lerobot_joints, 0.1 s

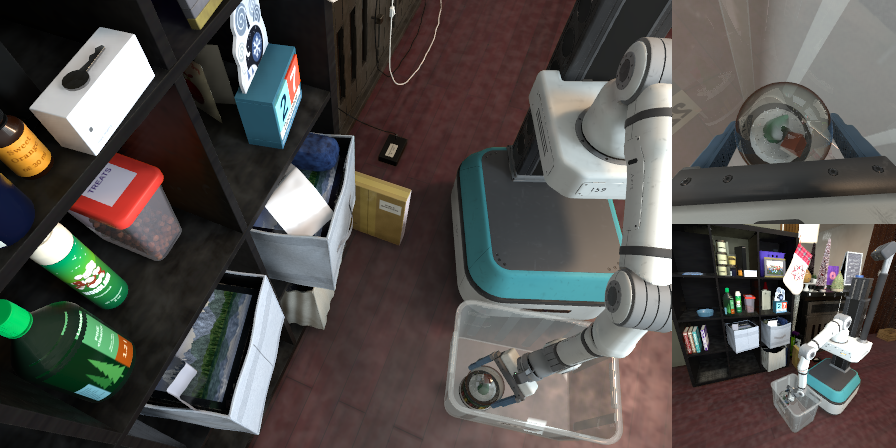R joints 6 109 77 62 -46 -15, 469 -189 121, 20 -67 -72, -81 -52 26, 99. Torso joints 248. Camera 736 -510 1438, -49 -7 -87, -6 100 -5
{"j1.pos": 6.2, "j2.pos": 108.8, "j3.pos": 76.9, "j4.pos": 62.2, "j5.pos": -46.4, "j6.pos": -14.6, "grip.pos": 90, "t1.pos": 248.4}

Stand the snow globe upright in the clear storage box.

{"j1.pos": 6.1, "j2.pos": 109.1, "j3.pos": 76.6, "j4.pos": 61.9, "j5.pos": -46.7, "j6.pos": -14.0, "grip.pos": 75, "t1.pos": 248.7}
